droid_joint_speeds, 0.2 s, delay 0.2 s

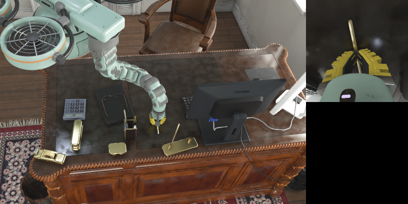R joints -1 2 -27 27 -57 -35 34, 530 85 12, 1 1 -100, -75 -67 -1, 3. Torso joints 625. Camera 1015 -814 1503, -31 53 -79, 80 59 8

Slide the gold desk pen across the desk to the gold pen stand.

[0.61, 0.07, 0.12, -0.08, 0.29, -0.02, 0.08, 0.97, 0.000]
